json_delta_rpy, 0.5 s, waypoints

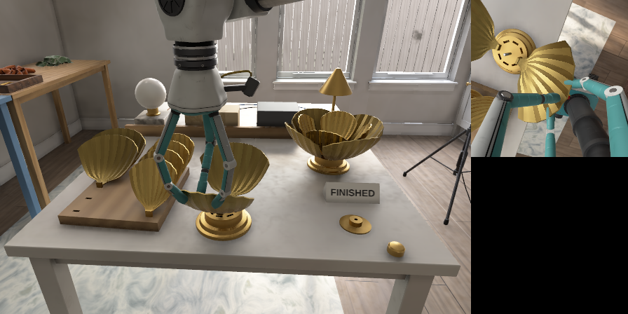R 285 -292 142, 0 0 -100, -97 26 0, 38, tips 0 13 190, 26 18 201, -27 18 201. Base. Camera -160 -340 418, 90 -1 -43, -2 -100 -1

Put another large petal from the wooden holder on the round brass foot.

{"arm": {"position": {"x": -0.5, "y": 1.2, "z": -5.0}, "rotation": {"roll": 0.7, "pitch": 0.8, "yaw": -0.3}, "grip": 0.13, "thumb": {"thumb_x": 0.0, "thumb_y": 17.2, "thumb_z": -10.2}, "index": {"index_x": -11.6, "index_y": -18.7, "index_z": -5.0}, "middle": {"middle_x": 11.6, "middle_y": -19.2, "middle_z": -4.9}}, "base": {"forward": 0.0, "left": -0.1, "turn_left": 0.0}}
